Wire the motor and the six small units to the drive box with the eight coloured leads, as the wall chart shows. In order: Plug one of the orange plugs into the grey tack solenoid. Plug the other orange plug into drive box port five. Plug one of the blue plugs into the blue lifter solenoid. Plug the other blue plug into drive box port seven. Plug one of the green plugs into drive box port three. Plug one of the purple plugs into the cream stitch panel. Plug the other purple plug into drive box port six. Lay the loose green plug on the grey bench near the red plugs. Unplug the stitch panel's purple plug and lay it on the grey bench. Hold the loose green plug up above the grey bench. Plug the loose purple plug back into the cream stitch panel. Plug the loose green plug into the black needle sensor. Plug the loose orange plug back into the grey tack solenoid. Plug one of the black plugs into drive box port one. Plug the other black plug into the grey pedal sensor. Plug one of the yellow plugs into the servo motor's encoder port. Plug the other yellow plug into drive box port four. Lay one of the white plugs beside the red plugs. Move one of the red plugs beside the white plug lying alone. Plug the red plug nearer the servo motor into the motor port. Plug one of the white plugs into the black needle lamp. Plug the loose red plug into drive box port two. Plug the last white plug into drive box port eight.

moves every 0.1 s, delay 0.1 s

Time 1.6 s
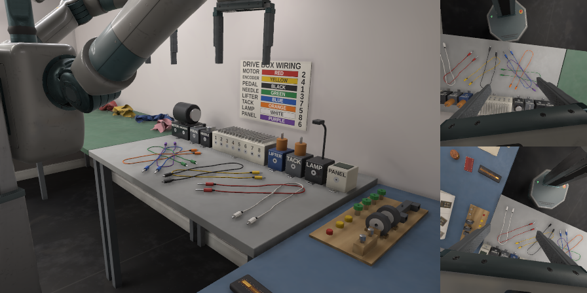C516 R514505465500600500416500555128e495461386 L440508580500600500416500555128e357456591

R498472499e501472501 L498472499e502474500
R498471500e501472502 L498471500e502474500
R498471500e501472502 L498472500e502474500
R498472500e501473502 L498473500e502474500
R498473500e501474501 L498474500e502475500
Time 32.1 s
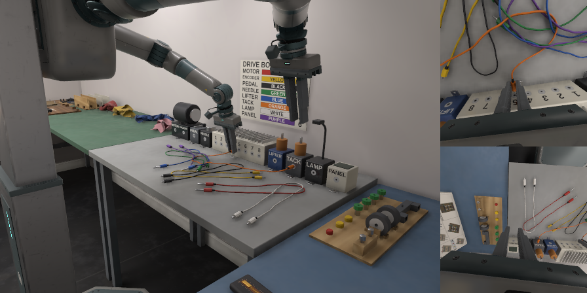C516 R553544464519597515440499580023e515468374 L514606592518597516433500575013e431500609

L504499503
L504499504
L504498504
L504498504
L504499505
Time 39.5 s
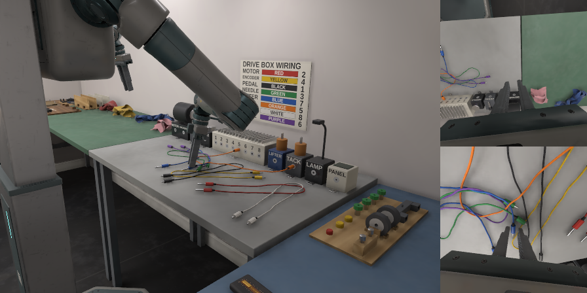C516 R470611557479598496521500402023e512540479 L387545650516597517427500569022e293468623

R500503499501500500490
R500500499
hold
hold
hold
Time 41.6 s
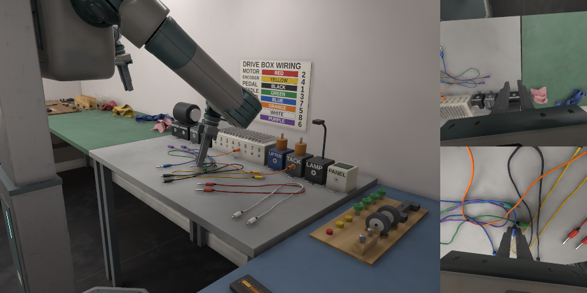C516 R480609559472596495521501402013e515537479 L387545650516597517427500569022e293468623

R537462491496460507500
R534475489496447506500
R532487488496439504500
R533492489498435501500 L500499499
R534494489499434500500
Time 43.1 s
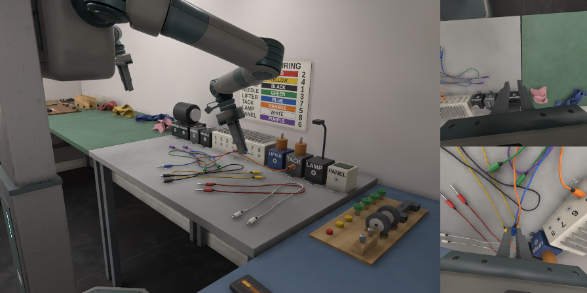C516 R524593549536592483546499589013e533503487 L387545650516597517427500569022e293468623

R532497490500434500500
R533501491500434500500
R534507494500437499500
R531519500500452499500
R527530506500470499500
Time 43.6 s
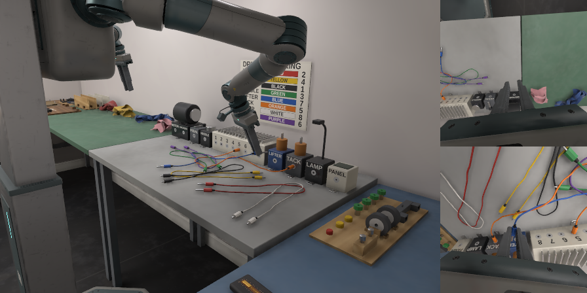C516 R538594546536592518456500590013e542491465 L387545650516597517427500569022e293468623

R519532509500485500500
R513526508
R507515505
hold
hold
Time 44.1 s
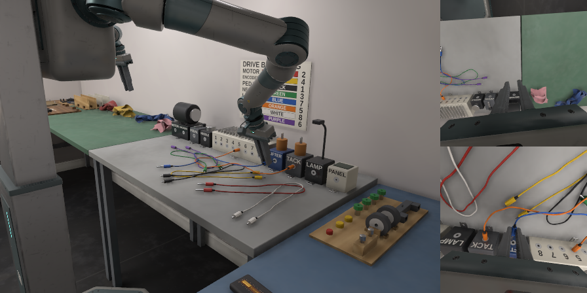C516 R546605549530592527433500575013e542494463 L387545650516597517427500569022e293468623

hold
hold
hold
R500499500
R501499502
R501500505
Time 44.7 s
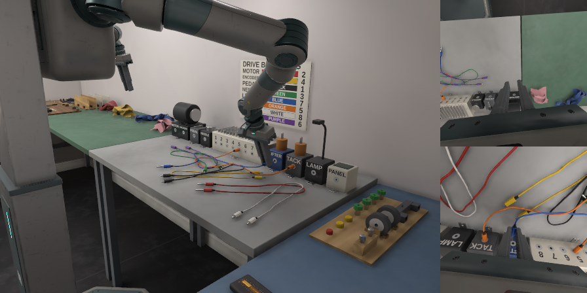C516 R546605549530592527434500575013e542494463 L387545650516597517427500569022e293468623

R502500506
R503500506501500499500
R504499505
R505499504
R505499503
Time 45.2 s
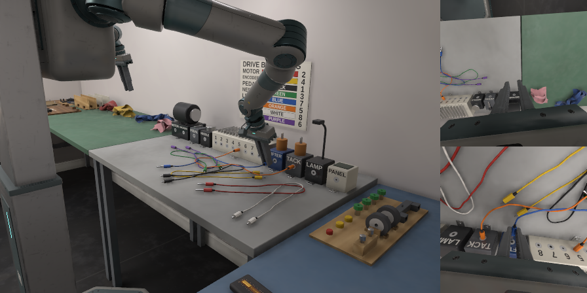C516 R547606552530591527434500575013e541495465 L387545650516597517427500569022e293468623

R505499503
R505499503
R506499503
R506499504
R506499503
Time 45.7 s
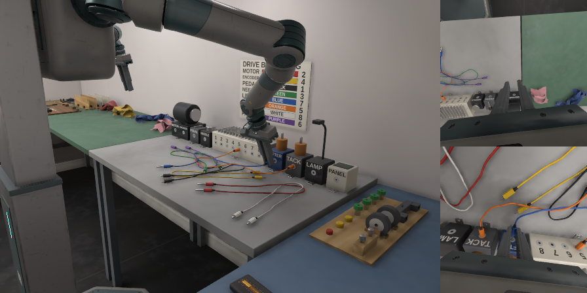C516 R549606554531591527434500575013e541495467 L387545650516597517427500569022e293468623

R506499504
R507499504
R508499505
R507499504
R507499504
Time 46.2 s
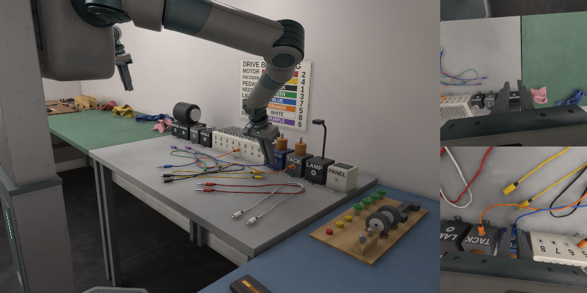C516 R551606555530591527433500575013e541494468 L387545650516597517427500569022e293468623

R508499505
R510499506
R511499508
R511499508
R509499506
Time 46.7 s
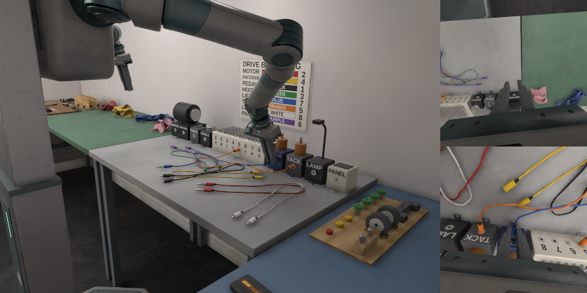C516 R553605557530592527434500575013e540494470 L387545650516597517427500569022e293468623

R500499499500500500500
R500499499501500499500
hold
hold
hold
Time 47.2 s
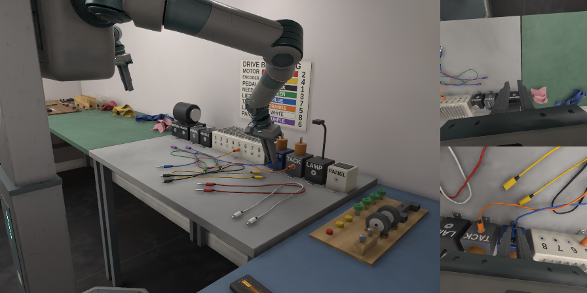C516 R553605557530592527433500575013e540494470 L387545650516597517427500569022e293468623

hold
L501500497500499500500
R500499499 L506504490500493500500
R500499499501500500510 L512510481500486500500
R500499499501500500509 L520517469500476500500
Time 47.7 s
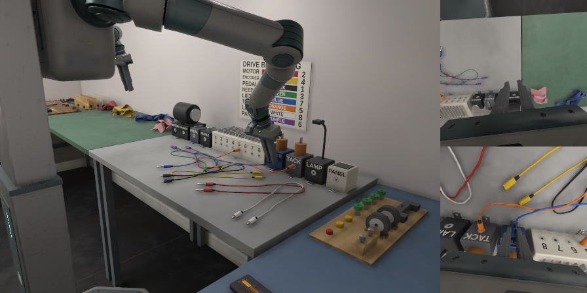C516 R553605557530591527434500575013e540494470 L388545650516597517426501567022e294468623

R499498498 L526523460500468500500
R495492494 L530527453500463500500
R490484489 L532529450500461500500
R484473480 L533530448500459500500
R481464470 L534530447499458499500
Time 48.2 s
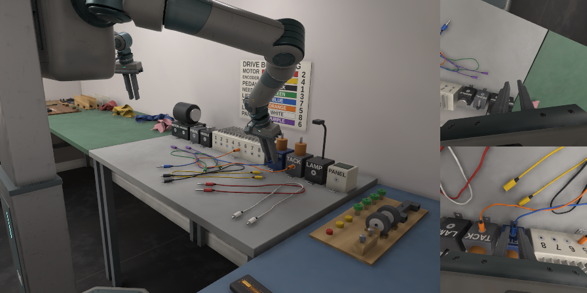C516 R552603556530591528434499575022e541493468 L398555635507597522405500530022e312468635

R483457458499501501500 L535531445499457499500
R490455445497501503500 L536532443500456499500
R497455434496502505500 L537534441500454499500
R502456427495502506500e503461435 L538535441500453499500
R504457425494502507500 L538535440500453499500e587542491
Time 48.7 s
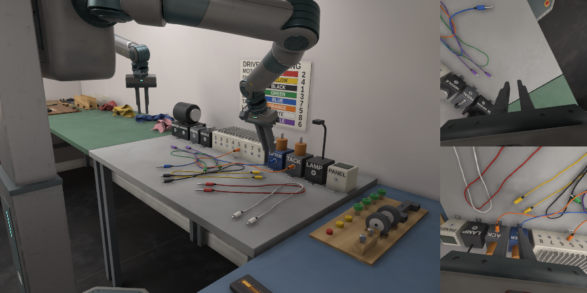C516 R547587539529592526434500575022e545482450 L413568613494597522405500470022e351478644

R505457425494502507500 L537534441500453499500e580541484
R505457425494502507500 L537534441499453499500e571542479
R505457425494502507500 L537534442499453499500
R505457425495502506500 L537535442499454499500
R505457426496502504500 L537535442500454499500
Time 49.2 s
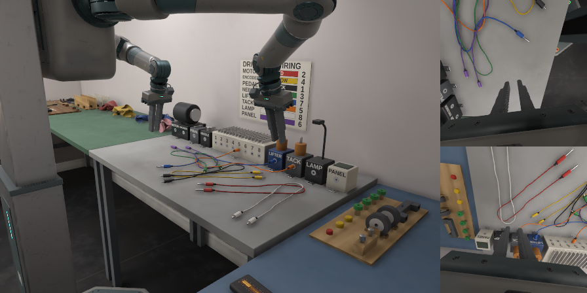C516 R550570509521596518437499577022e542468420 L429583589482597513444501417022e383496638

R505457426498502502500 L535533445500456499500
R504457426499502501500 L530529451500461499500
R504460430499502501500 L524523461500469499500
R503464438499502501500 L517516472500478499500
R502471451 L510510483500486499500
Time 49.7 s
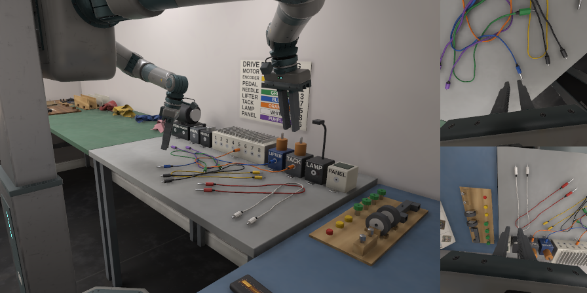C516 R553552478519597516439499579022e526466387 L443596568477597501500501400022e399514626

R501479465 L505505493
R501486478 L502502497499497499500
hold
L499500500
hold
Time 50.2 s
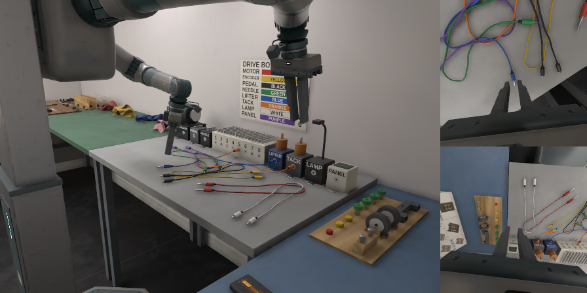C516 R554544464518597515440499580022e515469374 L446599563478598497512500401022e401517623

R498499499
hold
hold
hold
R498499501 L498499501
L498500502
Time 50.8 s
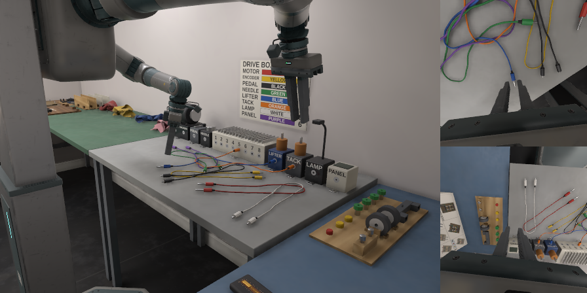C516 R554544464518597514440499580022e515469374 L446599563478598497512500401022e401517623

R497498501
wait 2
L498499500
R499499500
L498500500
L499506500500499500500
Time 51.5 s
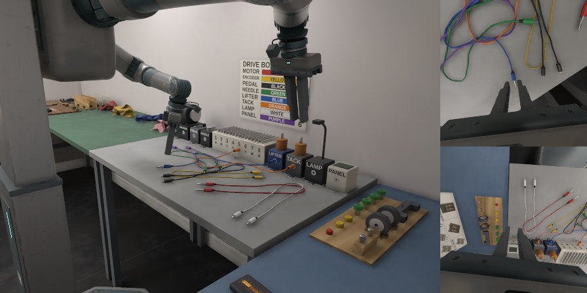C516 R553544464518597514440499580022e515469374 L446599564478598497512500401022e400517623

L498515500500498500500
L498524500
L498530500500498500500
L498529500e499511493
L499524500
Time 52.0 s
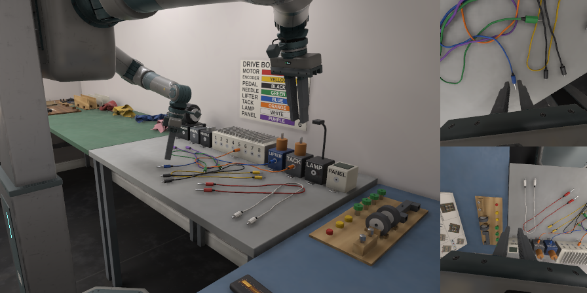C516 R554544464518597514440499580022e515469374 L446605564478597497514500401022e399521622

L499517500
L499512500
hold
hold
hold
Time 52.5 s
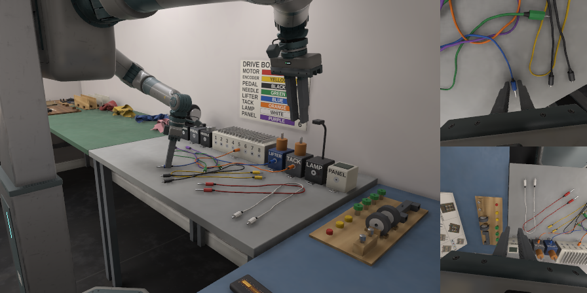C516 R554544464518597514440499580022e515469374 L446613564478597497515500401022e399524620

L499500500500500499491
hold
hold
hold
hold
L499501500
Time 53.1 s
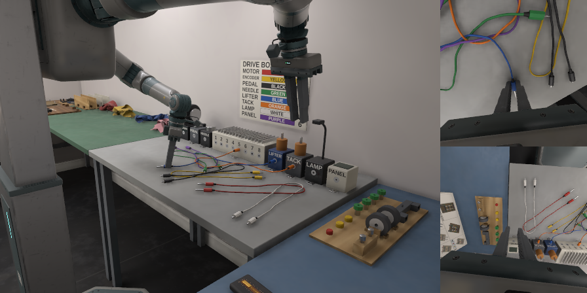C516 R554544464518597514440499580022e515469374 L446613564478598497515500401014e399524620

L499503501
hold
hold
hold
L499501500500500500493
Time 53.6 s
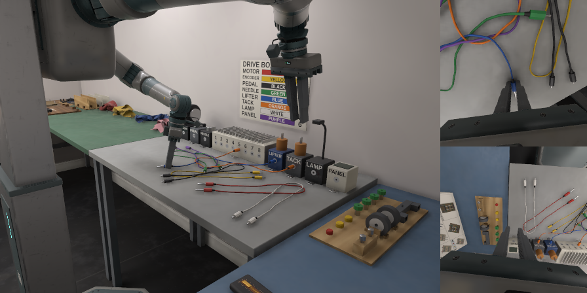C516 R554544464518597514440499580022e515469374 L446614564478598497515500401014e399524620

L499501500501500500493
L499501500501500500493
hold
hold
hold
L501490500
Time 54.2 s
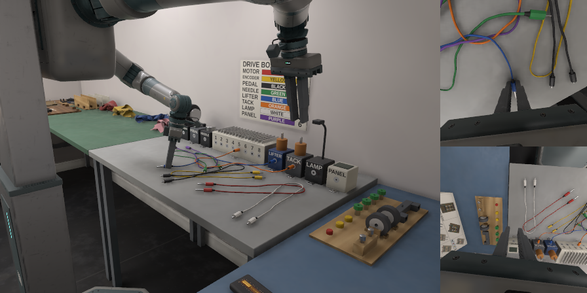C516 R554544464518597514440499580022e515469374 L446614564478598497515501401013e399524619

L504477500
L512461501500505501500
L520452501499513501500
L533457502500529502500
L545469503500544502500
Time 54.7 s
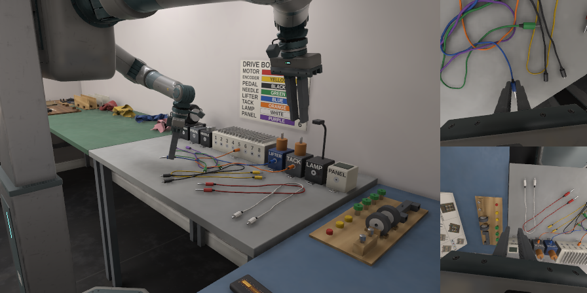C516 R554544464518597514440499580022e515469374 L450602564478597499507500400013e403519621

L552482503501555502500
L555489504501560501500
L555492504501561500500
L555493504500562500500
L555494504500562500500
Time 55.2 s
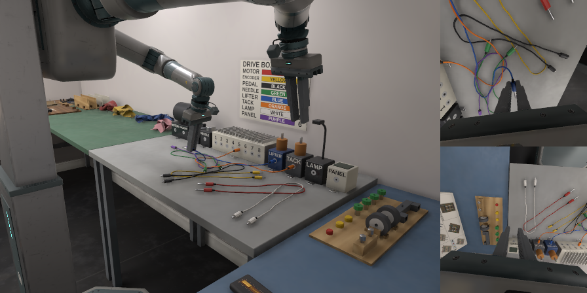C516 R554544464518597514440499580022e515469374 L474595566483597518428500431013e428505611

L555494504500562499500
L555494504500562499500
L556494504500562499500
L556494504500562500500
L556495504500562500500
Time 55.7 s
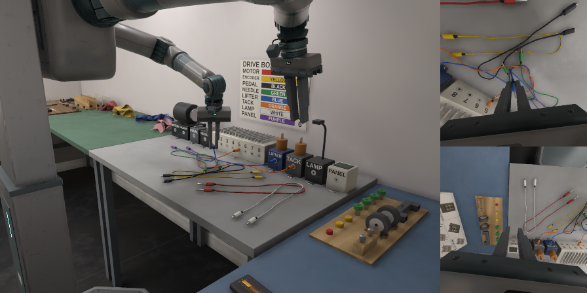C516 R554544464518597514440499580022e515469374 L495594567501597525400500503013e436497605

L556502506500561499500
L555510509500556499500
L546522512500541499500
L534531512500524499500
L520531511500511499500
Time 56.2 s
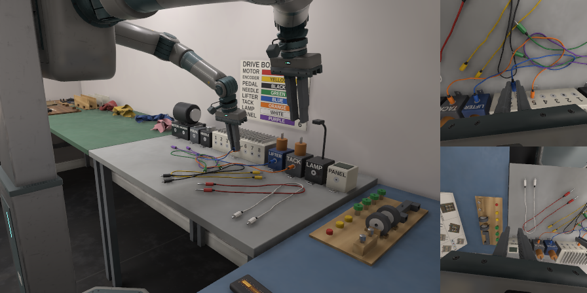C516 R554544464518597514440499580022e515469374 L519599571517597517431499572013e442495599

L511525508
L504514505
hold
L499502501
hold
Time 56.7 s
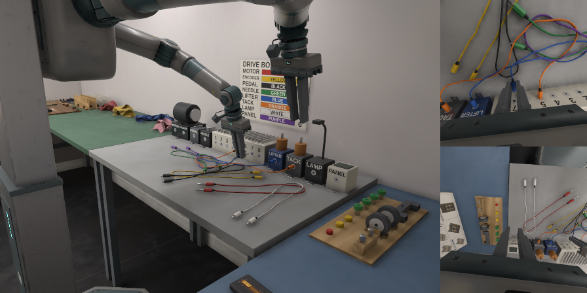C516 R554544464518597514440499580022e515469374 L522605574519597517434500575013e442500597

hold
hold
hold
L501498500
L503498500
L506499500
